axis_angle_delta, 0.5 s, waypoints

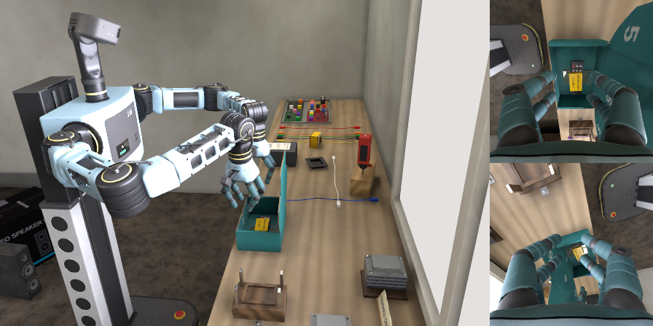R 504 -149 226, 0 10 -99, -95 31 3, 27, tips 18 -22 131, 19 22 131, -19 22 131, -19 -22 131. L 504 101 171, 2 -6 -100, 100 -1 2, 47, tips 19 31 131, 19 -32 131, -19 -31 131, -19 32 131. Base. Camera 692 -1074 776, -17 89 -42, 98 16 -6

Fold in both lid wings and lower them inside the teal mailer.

right position: 8.0 5.6 0.6; rotation: 0.21 -0.17 0.96 17.8; gripper: 2.8; thumb: 0.0 0.0 0.0; index: 0.0 0.0 0.0; middle: 0.0 0.0 0.0; ring: 0.0 0.0 0.0
left position: 7.2 7.2 6.2; rotation: -1.00 0.08 0.00 5.9; thumb: 0.0 0.0 0.0; index: 0.0 0.0 0.0; middle: 0.0 0.0 0.0; ring: 0.0 0.0 0.0
base: 0.0 0.0 0.0
